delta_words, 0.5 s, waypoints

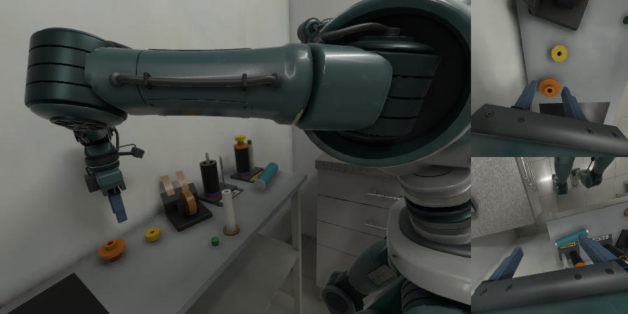R 257 68 814, 0 100 0, -61 0 -80, 110. L -324 274 484, 0 100 0, 62 0 -78, 49. Base. Camera 385, -3 31 95, 99 11 0

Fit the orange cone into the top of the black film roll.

L left 25 down 33 near 32 ccw 3 B500500500
